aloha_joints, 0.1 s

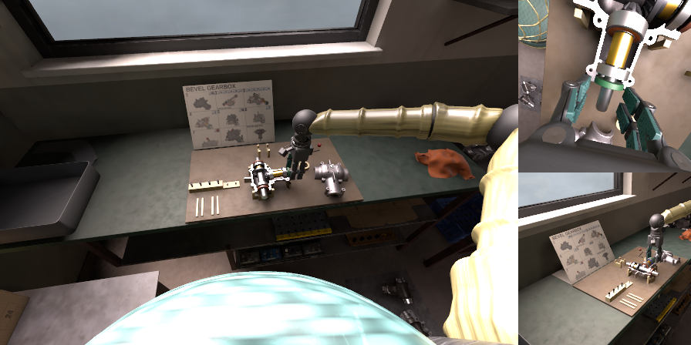R joints 96 45 68 108 91 71 -34, 702 -166 87, -1 4 -100, 99 10 -1, 55. Torso joints 708. Base. Head -2 49. Camera 128 -3 734, 66 -2 -75, -3 -100 0
[1.679, 0.782, 1.195, 1.886, 1.580, 1.233, -0.591, 0.49, 0.708, 0.000, 0.000, 0.000, -0.031, 0.851]

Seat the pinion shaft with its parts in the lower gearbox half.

[1.683, 0.782, 1.196, 1.891, 1.583, 1.236, -0.588, 0.49, 0.708, 0.000, 0.000, 0.000, -0.030, 0.851]
